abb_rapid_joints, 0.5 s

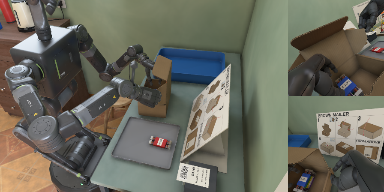R joints 86 40 -78 102 71 -50 82, 545 -25 965, -11 68 -73, 99 1 -13, 2, tips 15 34 123, 16 58 124, 7 43 73, -10 41 64, -21 39 59. L joints 19 17 2 123 40 -72 2, 506 171 896, 34 -37 -87, -86 24 -44, 34, tips 12 -7 125, 15 -68 125, 6 -44 74, -10 -40 66, -21 -39 60. Torso joints 238. Base. Camera 770 -781 1617, -26 73 -63, 95 30 -5
T_ROB_R: MoveAbsJ [85.6,40.4,-77.7,102.4,70.6,-50.4,81.8], vmax, fine, tool0;
T_ROB_R: g_MoveTo 1.9;
T_ROB_R: Set_thumb [15.2,34.1,122.8];
T_ROB_R: Set_index [16.2,58.5,123.6];
T_ROB_R: Set_middle [6.6,43.4,72.9];
T_ROB_R: Set_ring [-9.7,40.5,64.5];
T_ROB_R: Set_little [-21.2,39.1,58.6];
T_ROB_L: MoveAbsJ [18.9,16.5,1.6,122.8,39.7,-72.3,1.8], vmax, fine, tool0;
T_ROB_L: g_MoveTo 33.5;
T_ROB_L: Set_thumb [11.8,-7.4,125.5];
T_ROB_L: Set_index [14.9,-68.3,125.1];
T_ROB_L: Set_middle [6.4,-43.5,74.2];
T_ROB_L: Set_ring [-9.9,-40.4,65.9];
T_ROB_L: Set_little [-21.4,-39.3,59.8];
Set_torso [237.9];
Set_base [0.0,0.0,0.0];

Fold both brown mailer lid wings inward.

T_ROB_R: MoveAbsJ [92.0,24.9,-76.4,75.0,93.2,-64.2,58.0], vmax, fine, tool0;
T_ROB_R: g_MoveTo 10.2;
T_ROB_R: Set_thumb [14.9,29.2,123.6];
T_ROB_R: Set_index [15.5,64.7,125.3];
T_ROB_R: Set_middle [6.7,43.5,73.6];
T_ROB_R: Set_ring [-9.7,40.5,65.2];
T_ROB_R: Set_little [-21.1,39.1,59.6];
T_ROB_L: MoveAbsJ [16.7,23.2,20.5,123.2,60.8,-85.0,10.5], vmax, fine, tool0;
T_ROB_L: g_MoveTo 16.0;
T_ROB_L: Set_thumb [14.8,-25.6,123.9];
T_ROB_L: Set_index [14.6,-68.5,125.1];
T_ROB_L: Set_middle [6.2,-43.5,74.0];
T_ROB_L: Set_little [-21.1,-39.3,59.9];
